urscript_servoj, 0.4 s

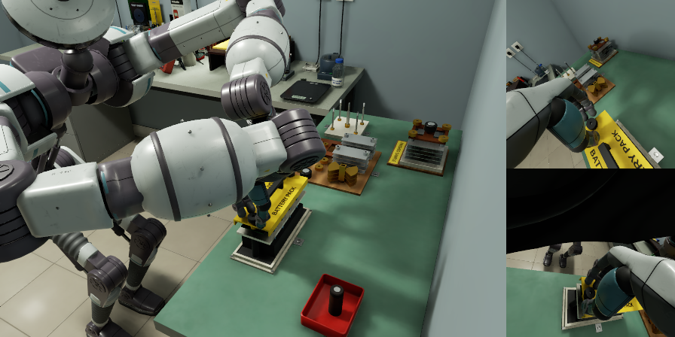R joints 133 35 -92 83 132 -99 -100, 725 -114 139, 1 2 -100, -87 49 0, 32, tips 21 32 153, 34 84 155, 9 84 155. L joints 150 24 -111 103 90 -106 149, 729 78 139, 1 -1 -100, -24 -97 1, 32, tips 21 -32 153, 34 -84 155, 9 -84 154. Torso joints 267. Base. Camera 1040 -680 674, -40 74 -54, 89 45 -5
servoj([2.3262, 0.6126, -1.6049, 1.4445, 2.2987, -1.7249, -1.7378]) # right
rq_move(187) # right
set_thumb([0.021, 0.032, 0.153]) # right
set_index([0.034, 0.084, 0.155]) # right
set_middle([0.009, 0.084, 0.155]) # right
servoj([2.6255, 0.4162, -1.9356, 1.8008, 1.5748, -1.8586, 2.6008]) # left
rq_move(187) # left
set_thumb([0.021, -0.032, 0.153]) # left
set_index([0.034, -0.084, 0.155]) # left
set_middle([0.009, -0.084, 0.154]) # left
set_torso([0.267])
set_base([0.000, 0.000, 0.0000])

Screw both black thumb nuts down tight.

servoj([2.3739, 0.5008, -1.6890, 1.3904, 2.2492, -1.9470, -2.1405]) # right
rq_move(209) # right
set_thumb([0.021, 0.037, 0.153]) # right
set_index([0.034, 0.079, 0.155]) # right
set_middle([0.009, 0.078, 0.155]) # right
servoj([2.6924, 0.3015, -2.0843, 1.6190, 1.9142, -1.8635, 2.9430]) # left
rq_move(215) # left
set_thumb([0.022, -0.041, 0.153]) # left
set_index([0.034, -0.079, 0.155]) # left
set_middle([0.009, -0.080, 0.154]) # left
set_base([0.000, 0.000, 0.0001])
